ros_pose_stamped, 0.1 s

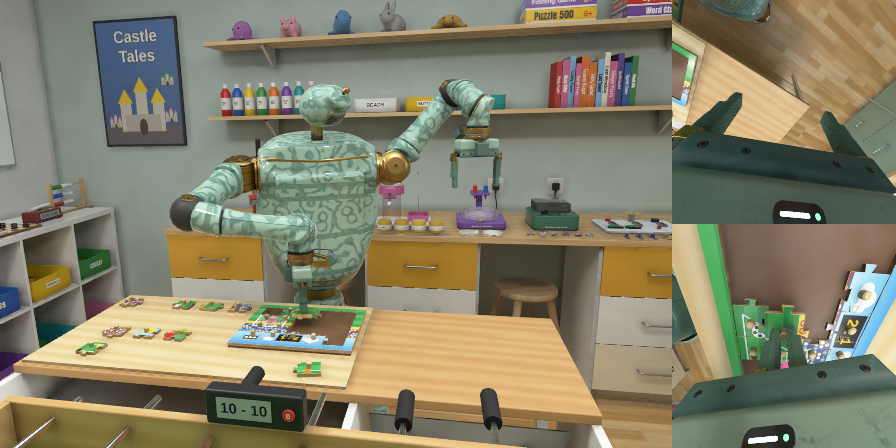R 431 -86 60, 0 1 -100, 100 -5 0, 10. L 354 415 359, 0 0 -100, 0 100 0, 110. Base. Camera 1690 -174 555, -97 14 -21, 15 99 -2
right_pose: {position: {x: 0.4309, y: -0.0858, z: 0.0604}, orientation: {x: -0.726, y: -0.687, z: -0.005, w: 0.002}}
right_gripper: {position: 0.0104}
left_pose: {position: {x: 0.3536, y: 0.4149, z: 0.3591}, orientation: {x: 0.000, y: -1.000, z: 0.000, w: 0.000}}
left_gripper: {position: 0.1100}
base: {forward: 0.0000, left: 0.0000, turn_left: 0.000}

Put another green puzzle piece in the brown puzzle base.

right_pose: {position: {x: 0.4314, y: -0.0862, z: 0.0577}, orientation: {x: -0.726, y: -0.687, z: -0.005, w: 0.002}}
right_gripper: {position: 0.0004}
left_pose: {position: {x: 0.3536, y: 0.4146, z: 0.3592}, orientation: {x: 0.000, y: -1.000, z: 0.000, w: 0.000}}
base: {forward: 0.0000, left: 0.0001, turn_left: 0.000}
